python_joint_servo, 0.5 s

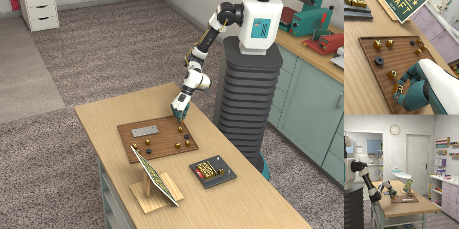R joints -7 27 114 2 -78 45, 403 -391 50, 1 1 -100, 82 -57 0, 7, tips 15 30 124, 17 61 125, 6 44 64, -10 42 57, -22 42 51. Torso joints 433. Base. Camera 1859 -436 1204, -79 0 -61, -4 100 4
arm.servo_j([-0.114, 0.464, 1.988, 0.027, -1.353, 0.785])
arm.gripper.move(0.007)
arm.move_thumb(0.015, 0.030, 0.124)
arm.move_index(0.017, 0.061, 0.125)
arm.move_middle(0.006, 0.044, 0.064)
arm.move_ring(-0.010, 0.042, 0.057)
arm.move_little(-0.022, 0.042, 0.051)
torso.move(0.433)
base.move(0.000, 0.000, 0.000)

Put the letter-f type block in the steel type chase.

arm.servo_j([0.287, 0.177, 1.689, -0.359, -1.591, 0.916])
arm.gripper.move(0.000)
arm.move_thumb(0.021, 0.058, 0.113)
arm.move_index(0.020, 0.035, 0.113)
arm.move_middle(0.006, 0.046, 0.062)
arm.move_ring(-0.010, 0.043, 0.056)
arm.move_little(-0.021, 0.042, 0.051)
